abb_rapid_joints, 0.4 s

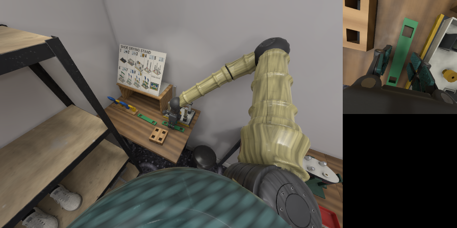R joints 114 50 35 121 80 46 29, 607 -265 35, 8 7 -99, 65 -76 0, 50. Torso joints 708. Base. Head -25 48. Camera 122 -33 754, 61 -28 -74, -41 -91 0
MoveAbsJ [113.9,49.6,34.5,121.3,80.4,45.5,28.5], vmax, fine, tool0;
g_MoveTo 49.9;
Set_torso [707.6];
Set_base [0.0,0.0,0.0];
Set_head [-24.5,48.1];

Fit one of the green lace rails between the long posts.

MoveAbsJ [112.6,49.2,34.4,120.8,79.1,44.6,29.4], vmax, fine, tool0;
Set_head [-24.4,48.1];
